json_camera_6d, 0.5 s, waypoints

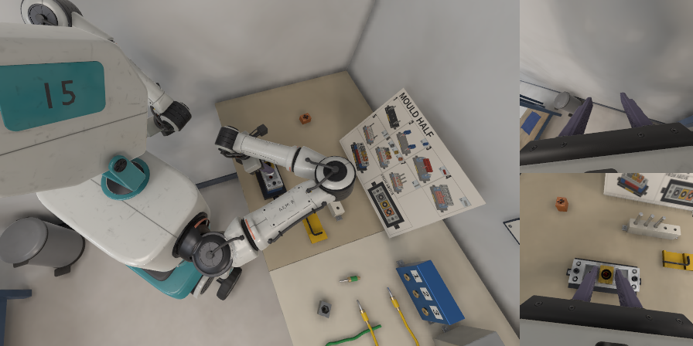R 29 -31 912, 45 23 86, 31 86 -39, 41. L -378 -167 858, -62 -7 78, 68 -55 49, 67. Base. Camera 1780, 1 -42 -91
{"right": {"position": [0.029, -0.031, 0.912], "rotation": [0.838, -0.448, -0.312, 0.315, 0.863, -0.394], "gripper": 0.041}, "left": {"position": [-0.378, -0.167, 0.858], "rotation": [-0.396, -0.831, -0.391, 0.678, -0.552, 0.486], "gripper": 0.067}, "base": [0.000, 0.000, 0.000]}

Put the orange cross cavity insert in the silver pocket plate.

{"right": {"position": [0.029, -0.037, 0.898], "rotation": [0.836, -0.451, -0.312, 0.319, 0.862, -0.393], "gripper": 0.041}, "left": {"position": [-0.378, -0.167, 0.858], "rotation": [-0.396, -0.831, -0.391, 0.678, -0.552, 0.486], "gripper": 0.067}, "base": [0.000, 0.000, 0.000]}
